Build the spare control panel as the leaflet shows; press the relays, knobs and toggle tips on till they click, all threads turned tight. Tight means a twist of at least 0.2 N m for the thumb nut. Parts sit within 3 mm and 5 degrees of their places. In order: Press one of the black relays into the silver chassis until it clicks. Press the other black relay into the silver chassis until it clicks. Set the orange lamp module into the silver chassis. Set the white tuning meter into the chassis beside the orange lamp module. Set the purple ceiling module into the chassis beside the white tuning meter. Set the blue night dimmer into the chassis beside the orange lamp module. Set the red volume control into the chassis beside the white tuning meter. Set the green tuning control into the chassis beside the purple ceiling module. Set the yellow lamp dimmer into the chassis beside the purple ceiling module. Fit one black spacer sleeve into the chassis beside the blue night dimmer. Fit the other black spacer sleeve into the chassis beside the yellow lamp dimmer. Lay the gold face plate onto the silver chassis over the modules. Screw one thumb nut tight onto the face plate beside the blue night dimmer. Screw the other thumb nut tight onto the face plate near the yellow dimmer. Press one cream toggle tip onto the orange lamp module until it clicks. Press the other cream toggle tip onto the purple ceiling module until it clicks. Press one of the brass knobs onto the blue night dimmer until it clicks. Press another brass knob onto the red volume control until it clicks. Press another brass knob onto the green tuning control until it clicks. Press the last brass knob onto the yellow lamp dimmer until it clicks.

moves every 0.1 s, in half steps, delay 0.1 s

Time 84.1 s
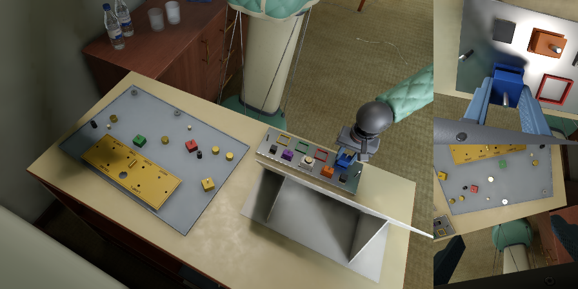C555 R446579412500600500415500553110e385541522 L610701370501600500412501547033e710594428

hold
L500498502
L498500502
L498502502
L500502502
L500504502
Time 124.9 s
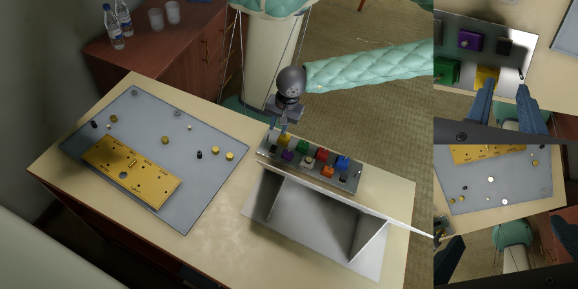C555 R446579412500600500415500553110e385540522 L553689392500600500412500547029e672591395

L407494484e394502450
L397496482e386502450
L394496480e386500454
L392498480
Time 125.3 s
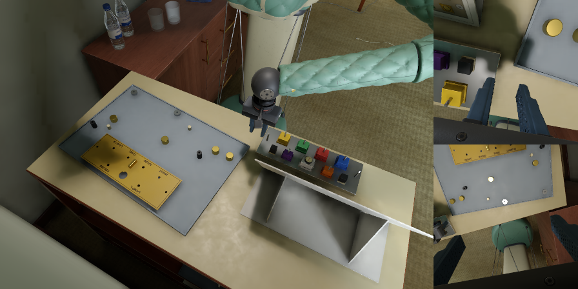C555 R446579412500600500415500553110e385540522 L531688388500600501412500547029e648591383

L390496479
L394494480
L394496482e384508476
L397500482
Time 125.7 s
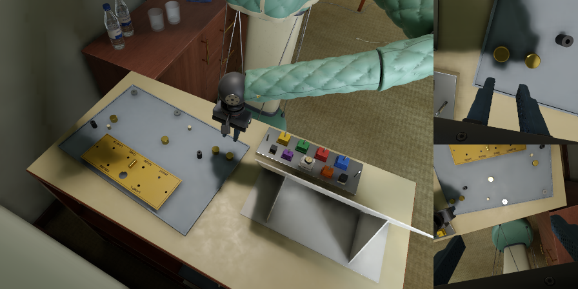C555 R446579412500600500415500553110e385540522 L511688384500600501412500547029e631592378

L407504484
L425514487
L447516490
L470518496
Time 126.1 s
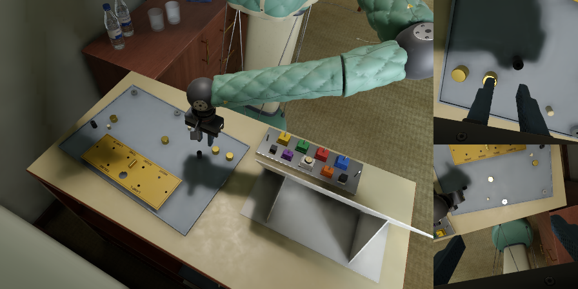C555 R446579412500600500415500553110e385540522 L492690380500600501412500547029e612594376

L488516500
L498510500
hold
hold
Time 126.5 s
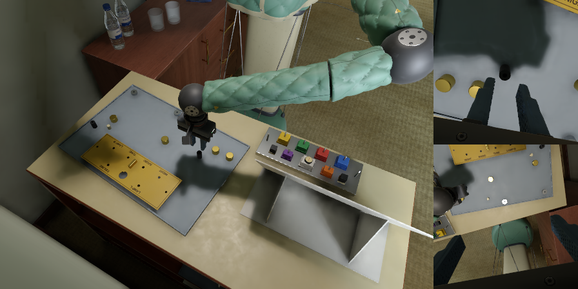C555 R446579412500600500415500553110e385540522 L487694379500600500412500547029e608596376

hold
hold
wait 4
L502504502e484504500
L502516502
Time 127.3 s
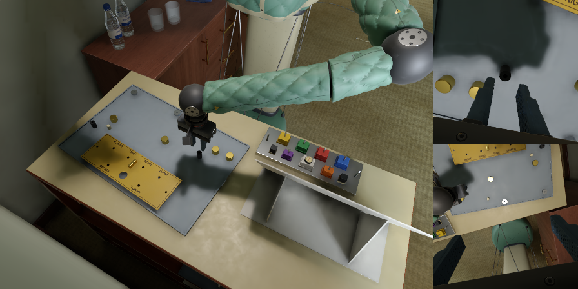C555 R446579412500600500415500553110e385540522 L488694379500600500412500547029e607596376

L501532504
L501544504
L502546502
L502538500
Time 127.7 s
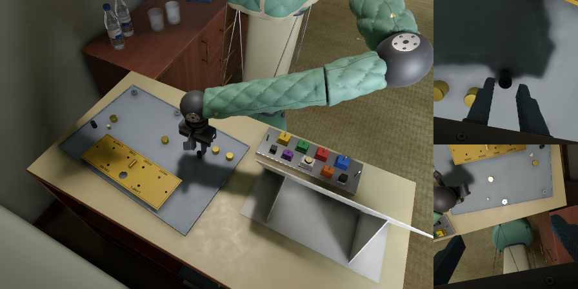C555 R446579412500600500415500553110e385540522 L488703379500600500412500547029e606601376

L502524500
L501514504
hold
L500498502
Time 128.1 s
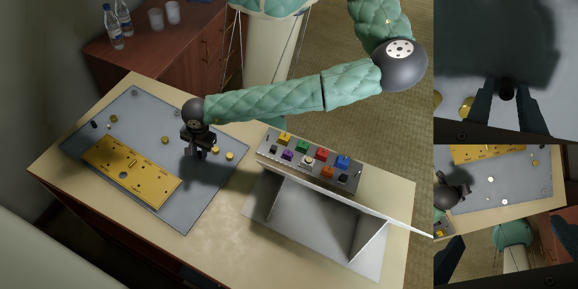C555 R446579412500600500415500553110e385540522 L488707379500600500412500547029e606603376

L500496502498500500471
hold
L500496502500500500500
hold
hold
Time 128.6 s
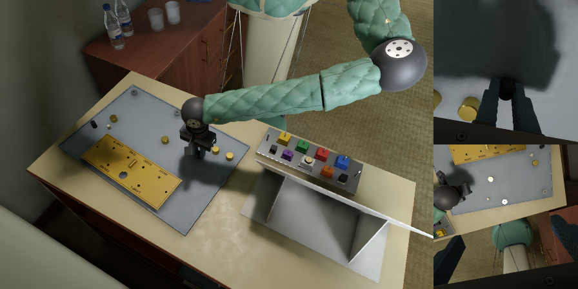C555 R446579412500600500415500553110e385540522 L488707379500600500412500547017e605603376

hold
L502488502e484498500
L502476502
L500454502
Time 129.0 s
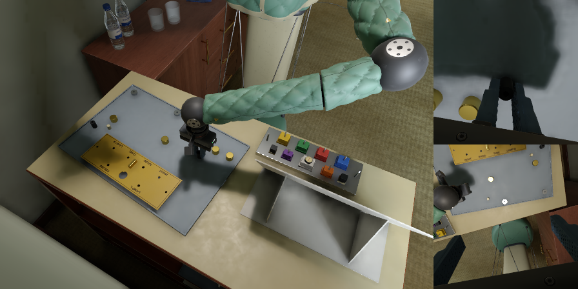C555 R446579412500600500415500553110e385540522 L488705379500600500412500547017e605601376

L502442502
L504436501
L508442501e502474498
L518452501
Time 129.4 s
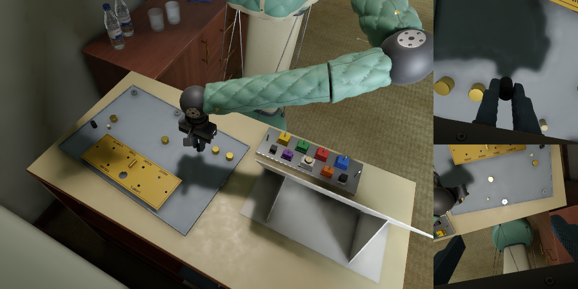C555 R446579412500600500415500553110e385540522 L488694379500600500412500547017e608597376

L529458496
L543468496
L554474494
L566480492
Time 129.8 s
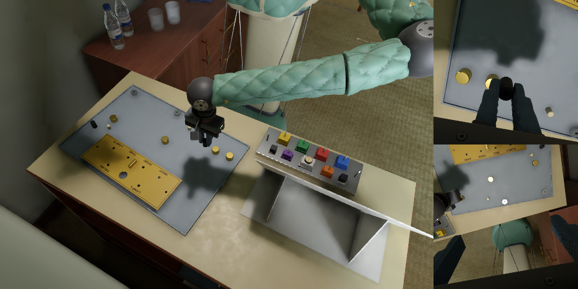C555 R446579412500600500415500553110e385540522 L495687378500600500412500547017e614592376

L576486489e559498509
Re504504486 L587492489e569496512
L597496486e578496516
L607500486e587506523
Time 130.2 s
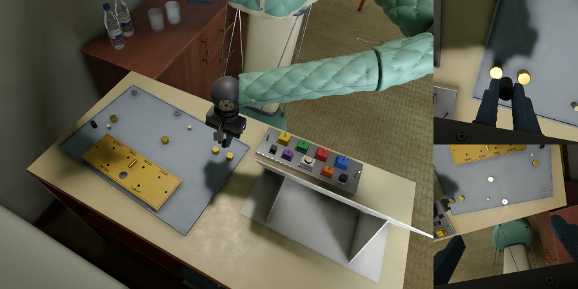C555 R446579412500600500415500553110e385540522 L515685375500600500412500547017e635590379

Re504502486 L608494484e589502528
L609496486e585496529
L609500488
L607496486
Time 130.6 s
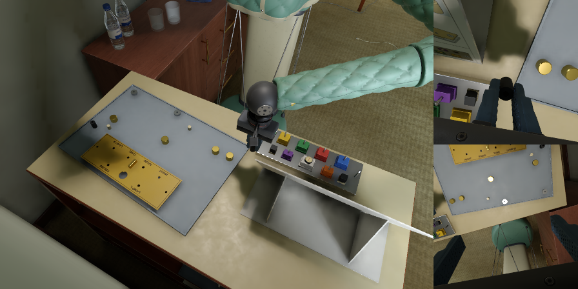C555 R447579412500600500415500553110e385539522 L535685372499600500412500547017e652589384

L608496484
L608498484e579498542
L609496486
L609496486
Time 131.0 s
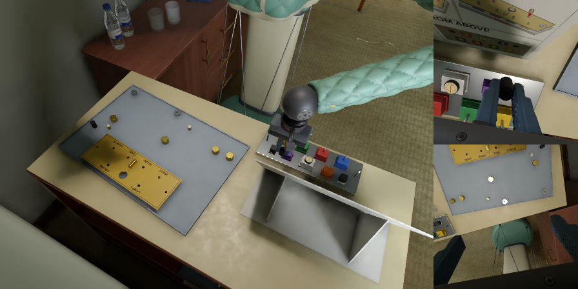C555 R446579412500600500415500553110e385539522 L557685368499600500412499547017e672589395

L609498486
L605496486
L610496484
L607496486e559500553
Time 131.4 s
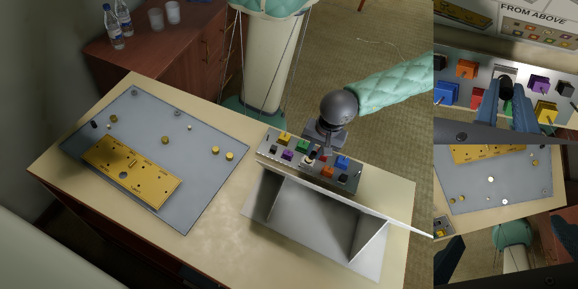C555 R447579412500600500415500553110e385539522 L583685363499600500412499547017e695591412

L607498486e554498555
L603498487
L597500488
L583504488
